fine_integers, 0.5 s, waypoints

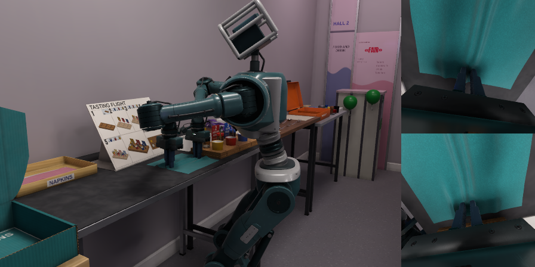R 287 -110 854, 0 0 -100, 92 -38 0, 11. L 368 61 853, 0 0 -100, -93 38 0, 11. Base. Camera -78 1413 1263, 22 -96 -19, -97 -23 0
28721,-11020,85353,26111,17455,24,1122,36765,6098,85315,-17483,26041,-1,1122,0,0,0

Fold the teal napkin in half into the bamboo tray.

28738,-11023,85311,26113,17455,19,1118,36766,6100,85021,-17488,26050,11,0,0,1,0
